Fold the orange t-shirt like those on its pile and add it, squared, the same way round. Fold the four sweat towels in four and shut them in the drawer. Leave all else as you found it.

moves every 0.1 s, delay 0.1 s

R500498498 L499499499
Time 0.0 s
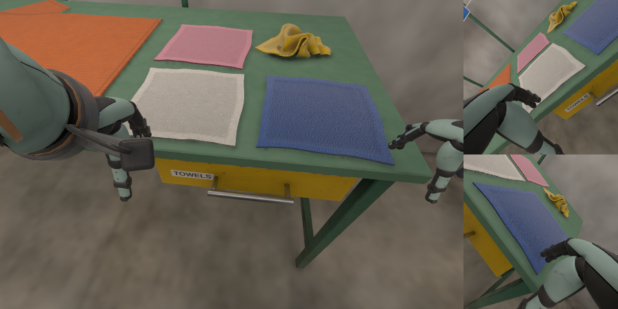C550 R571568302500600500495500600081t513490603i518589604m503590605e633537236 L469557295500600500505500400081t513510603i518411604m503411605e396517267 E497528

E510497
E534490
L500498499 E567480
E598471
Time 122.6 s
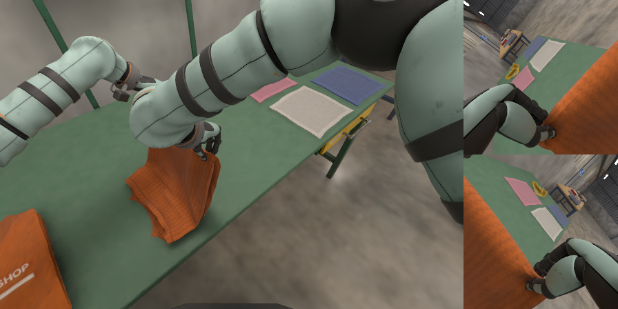C549 R486596335500600500565500576003t514528605i518543606m506544607e531512298 L451596375500600500425500433002t513474605i518460605m504461606e401564296 E500545

hold
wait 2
R500494497 L500493497
R499490495501500499500 L499489497501500499500
R498487495502500499500 L499486496501500498500
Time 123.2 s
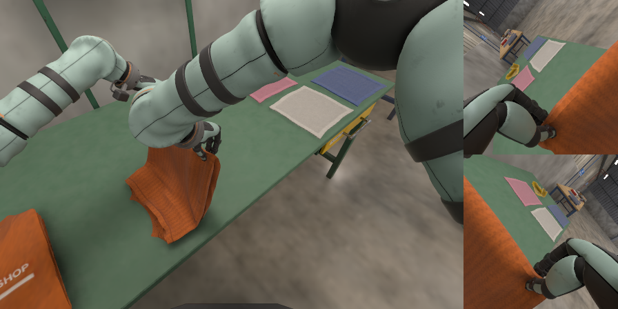C549 R486595335500600500565499576003t514528605i518543606m506544607e530511297 L451595374500600501425501433002t513474605i518460605m504461606e400563295 E500545

R498485495502500499500 L498485495501500498500
R498483495502500498500 L498483496502500498500
R498482495502500498500 L498481496502501498500
R499480496503501498500e499494496 L498479496502500497500
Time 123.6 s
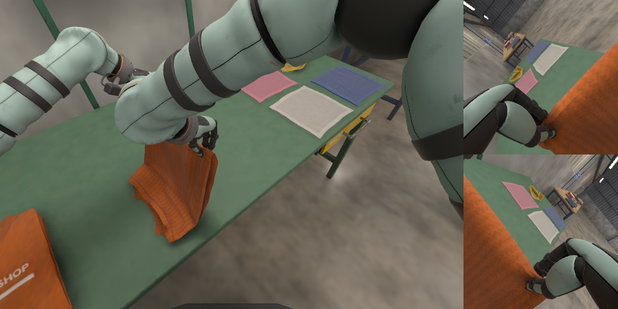C549 R485589333503600504564495576003t514528605i518543606m506544607e529507293 L450589373503600503425505434002t513474605i518460605m504461606e397561294 E500545

R499478497503501497500e501497499 L499477496503500497500
R499476497503500497500m498487492e500495497 L499475496503500497500
R500474497504499497500e502492495 L499474497503500496500
R502473498504498497500e503491495 L500472497503499496500
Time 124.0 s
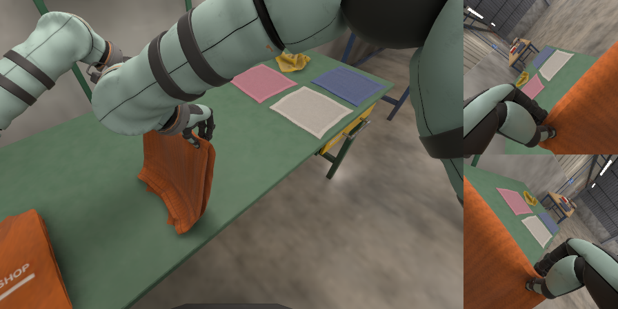C549 R484580332507599508564489576003t514528605i518544606m505544607e530504292 L449580372508599507426511434002t513474605i518460605m504460606e395558293 E500545

R504472500503498497500 L501471498503497497500
R506472502503497498500 L503472499503496497500
R509473504503496498500 L504473500503496498500
R512474507503496498500 L505474500503496498500
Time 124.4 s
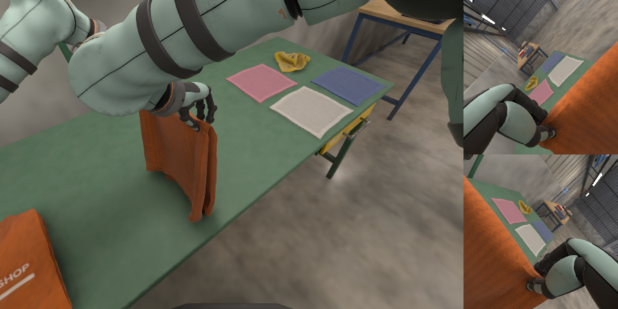C549 R486568334510599514561483578003t513528605i518544606m503544607e533498289 L449568372513598512429518431001t513474605i518460605m504460606e394554293 E500545

R514476508503495498500 L505475500503495497500
R514481509503494498500 L505480500502494497500
R515485510503493498500 L506484500502493498500
R516488511502492499500 L507488500502492499500
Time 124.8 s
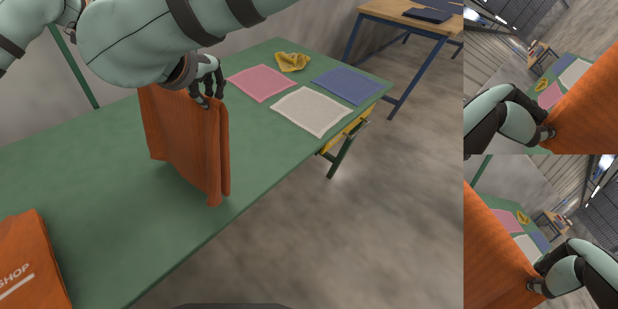C549 R491559338512597519553478582003t513528605i518544606m503544607e541494289 L451559373515597517436523426001t513474605i518460605m504460606e394550293 E500545

R517489512502491499500 L508489500502491499500
R519491513502491499500 L509490500502491499500
R520492513502491499500e530508510 L509491499502491499500
R519492514502491499500 L509492499501491499500
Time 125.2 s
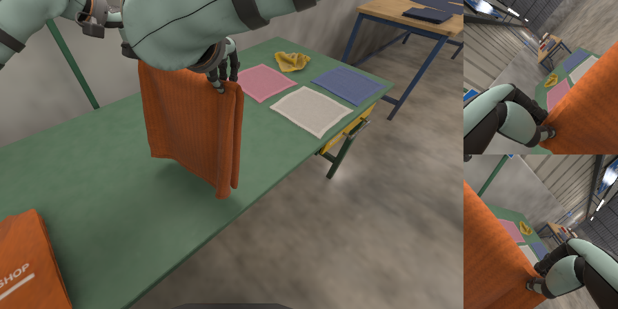C549 R498555344511597523541475588003t514528605i518544606m503544607e554495293 L454555374514597522447526419001t513474605i518460605m504460606e394548293 E500545

R518493514502492499500 L510493499501492499500
R518494513502492500500 L510494499502492499500
R517494512502491500500e530514508 L510494498502491500500
R517494512501491500500 L510494497501491500500
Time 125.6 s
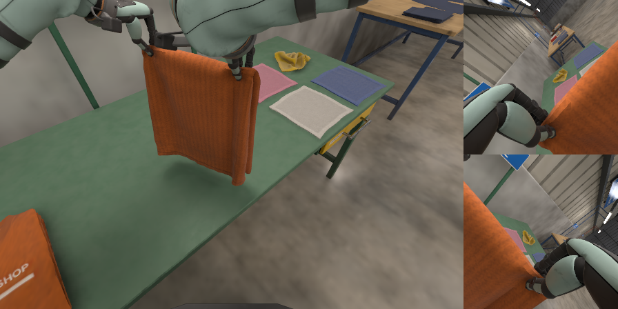C549 R505553351508596527529472591003t514528605i518544606m503544607e566499295 L458553374512596525459528413001t512474605i518460605m504460606e396545294 E500545

R518495513501492500500 L511494497501491499500
R518496512502491500500 L512495497501491499500
R517496512502491500500 L512496497501492500500
R516497513502491500500 L511497497501491500500
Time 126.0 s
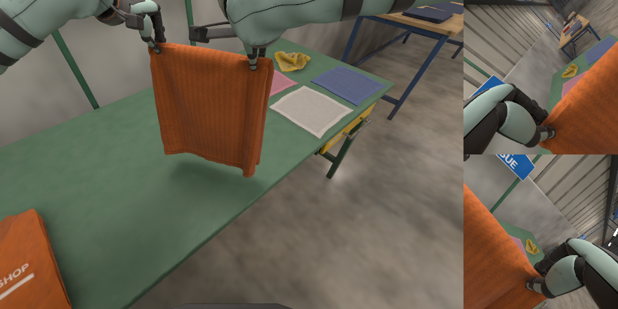C549 R513551357505595530516470594003t514529605i518544606m503544606e578504296 L462551374509595528471530409001t512474605i518460605m504460606e398543296 E500545

R515498513502491500500 L511497497502491500500
R514498512501492500500m502487493 L511498497502492500500
R514499511501492500500 L511498497501492500500
R512499510501492500500i497478489 L511499497501493500500
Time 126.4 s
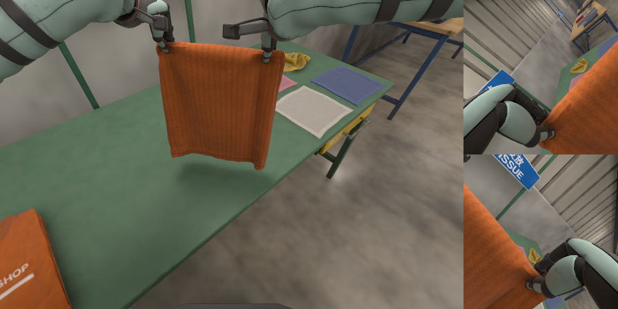C549 R519551364501595532504468595003t515529605i518544606m502544606e587510296 L466551373506595531483532407001t512474605i518460605m504460606e402541299 E500545

R511498510501493500500 L510498497501493500500
R510498509501494500500t502533484 L508498497501494500500
R509498507501495500500 L507498497501494500500
R508498506501495500500 L507497497501495500500
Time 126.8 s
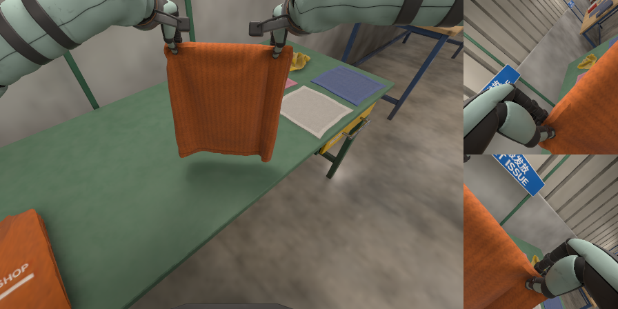C549 R523551369498595533494467594003t515529605i518545606m501543606e592513295 L470551373502594533493533406001t512474605i518460605m504460606e406540301 E500545

R507498506501495501500m504487493 L507498498501496500500
R506499505501496501500 L505499498500496500500
R505498504501497500500 L504498498500496500500
L503498498
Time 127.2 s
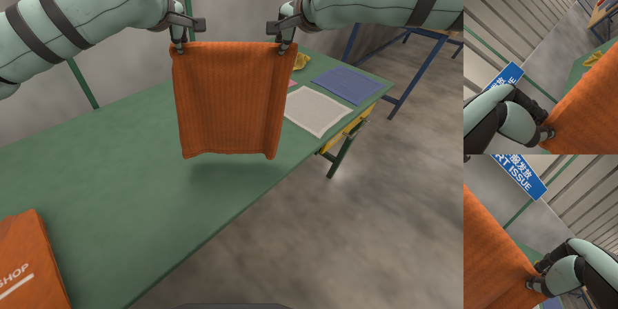C549 R526551372495594533487466593002t515529605i518545606m501543607e595515295 L473551372500594534499534406001t512474604i518460605m504460606e409539302 E500545

hold
hold
L499498498
hold
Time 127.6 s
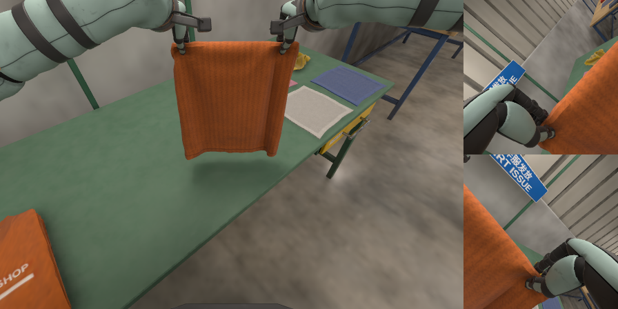C549 R526551372495594534487466593002t515529605i518545606m501543607e595515295 L474551372499594534500534406001t512474604i518460605m504460606e410539303 E500545

L499498498
R499498498
hold
hold
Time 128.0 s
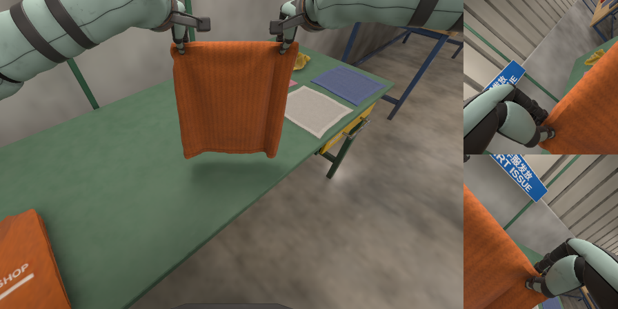C549 R526551372495594534487466593002t515529605i518545606m501543607e594515295 L473551372499594534500534406001t512474604i518460605m504460606e409539302 E500545

hold
hold
hold
hold
hold
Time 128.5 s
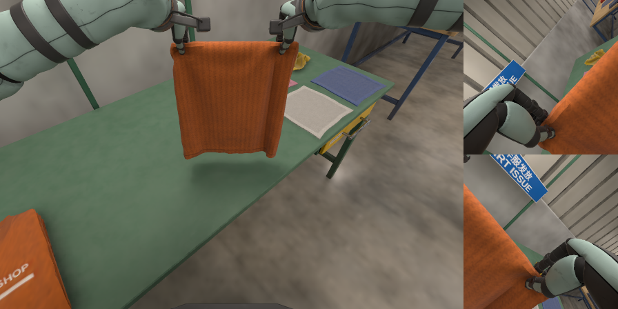C549 R526551372495594534487466593002t515529605i518545606m501543607e595515295 L473551372499594534500534406001t512474604i518460605m504460606e409539302 E500545

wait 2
B498503505
B494510515
B489517527
B484523539
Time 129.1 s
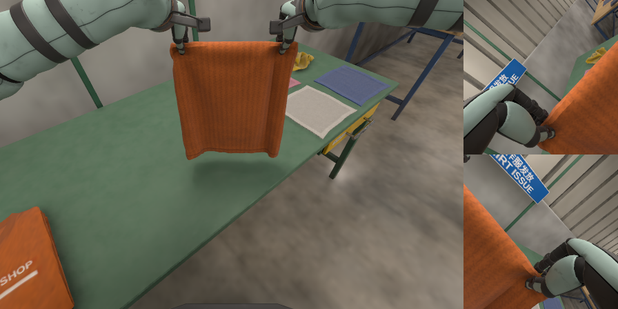C549 R526551372494594533487466593002t515529605i518545606m501543607e590515294 L473551372499594533500533406001t512474604i518460605m504460606e405539299 E500545

B480528550
R495497496 B477534558
B474538564
B471540570
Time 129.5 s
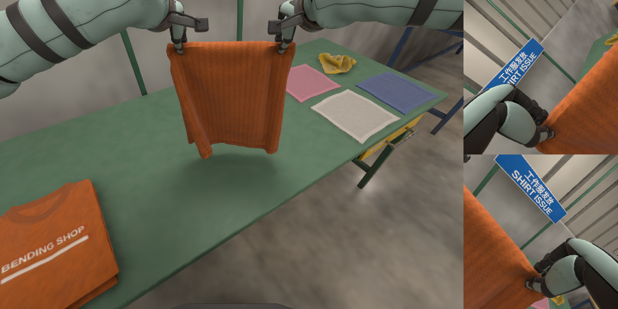C549 R526551372495594534487466593002t516529605i518545606m501543606e590515295 L473551372499594534500534406001t511474604i518460605m504460606e404539298 E500545

B469542573
B469543575
B469543575
B470541572
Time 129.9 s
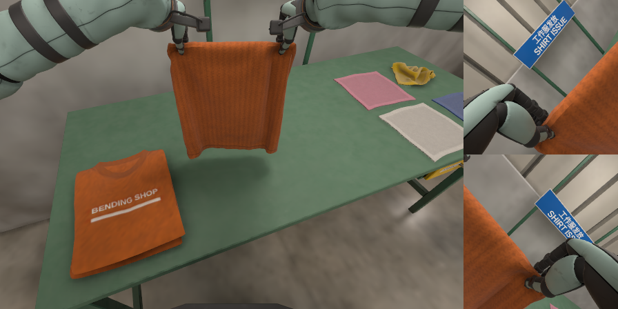C549 R526551372495594534487466593002t516529605i518545606m501543606e590515295 L473551372499594534500534406001t511474604i518460605m504460606e405539298 E500545

Li496520489 B473538567
B475535561
B478531553
B483526544
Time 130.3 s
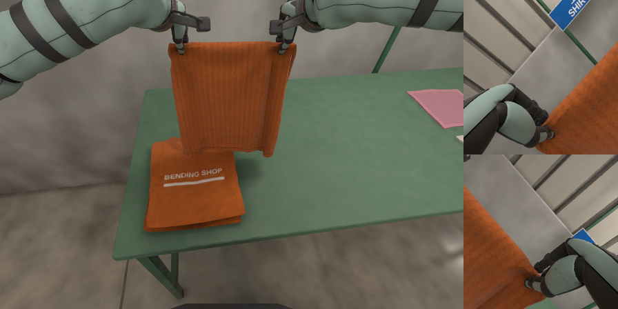C549 R526551372495594534487466593002t517529605i518545606m501542606e593516295 L474551372500594534500534406001t510474605i518461604m504460606e408539300 E500545

L503498499 B487519533
B491513521
B496506510
hold
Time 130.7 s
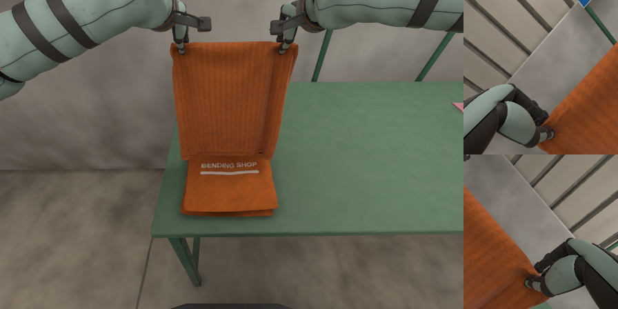C549 R527551373496594534487466593002t517529605i518545606m501542606e596516296 L474551373500594534500534406001t510474604i518461604m504460606e411539303 E500545

hold
hold
hold
hold
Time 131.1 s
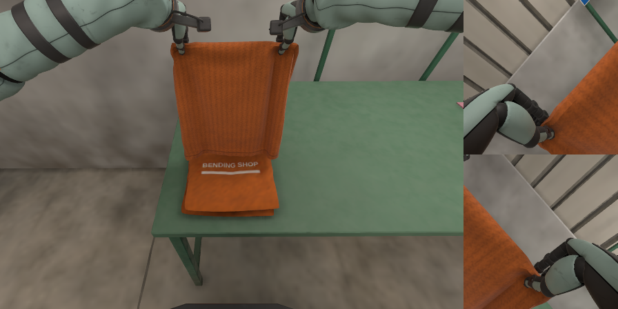C549 R526551372495594533487466593002t517529605i518545606m501542606e594515294 L473551372499594534500534406001t510474604i518461604m504460606e408539302 E500545

hold
hold
hold
hold
